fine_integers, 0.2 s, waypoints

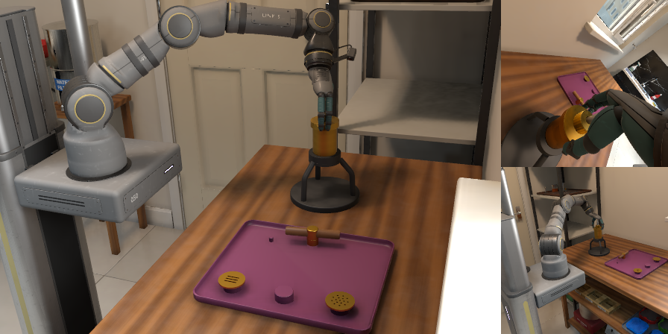R 548 195 194, 0 0 -100, 28 -96 0, 62, tips 13 2 104, 18 76 106, 3 76 106. Base. Camera 856 -967 636, -36 84 -42, 93 37 -5
54797,19457,19369,31059,4466,-18,6178,1265,159,10418,1797,7602,10572,306,7592,10552,0,0,0

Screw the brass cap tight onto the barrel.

54749,19497,19425,29248,11334,-11,6809,1265,-241,10418,1797,8002,10572,306,7992,10551,14,-10,3
